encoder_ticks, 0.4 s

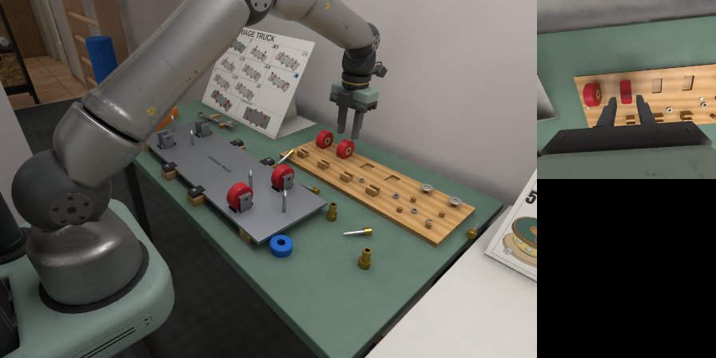R joints 3 47 8 68 -7 66 4, 685 18 58, 0 -1 -100, 2 -100 1, 35. Torso joints 476. Base. Camera 27 -465 423, 53 65 -55, 78 -62 1
2080,2578,2139,2819,1972,2800,2097,35,476,0,0,2048

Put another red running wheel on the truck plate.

2083,2581,2142,2821,1976,2796,2094,35,476,0,0,2048
